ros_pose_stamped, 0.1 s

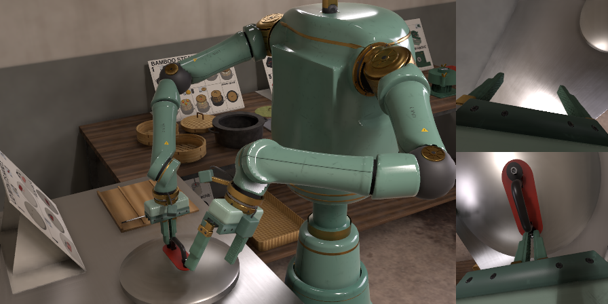R 452 -112 76, 1 0 -100, 100 4 1, 8. L 521 326 299, 47 -8 -88, -84 -37 -41, 110. Base. Camera 874 1126 913, -40 -82 -41, -89 46 -3
right_pose: {position: {x: 0.4517, y: -0.1123, z: 0.0762}, orientation: {x: 0.693, y: 0.721, z: 0.001, w: 0.003}}
right_gripper: {position: 0.0083}
left_pose: {position: {x: 0.5207, y: 0.3258, z: 0.2993}, orientation: {x: -0.797, y: 0.553, z: -0.220, w: 0.104}}
left_gripper: {position: 0.1100}
base: {forward: 0.0000, left: 0.0000, turn_left: 0.000}

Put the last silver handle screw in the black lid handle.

right_pose: {position: {x: 0.4522, y: -0.1122, z: 0.0744}, orientation: {x: 0.693, y: 0.721, z: 0.002, w: 0.003}}
right_gripper: {position: 0.0074}
left_pose: {position: {x: 0.5208, y: 0.3259, z: 0.2992}, orientation: {x: -0.797, y: 0.553, z: -0.220, w: 0.104}}
